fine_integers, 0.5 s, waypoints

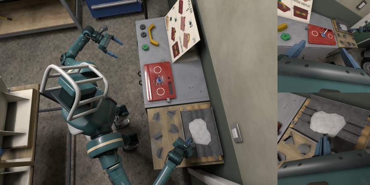R 478 -338 93, 61 26 -75, 39 -92 -1, 3. L 294 331 249, 62 -59 -52, -53 -80 28, 110. Base. Camera 285 -350 1269, 2 33 -94, 93 -36 -11
47752,-33753,9285,-27528,-5530,-10396,265,29355,33076,24931,23107,-5027,11450,11000,0,0,0

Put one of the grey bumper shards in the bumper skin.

51116,-34667,8968,-23339,-12579,-8860,0,29364,33071,24927,23108,-5029,11448,11000,2,-18,-1
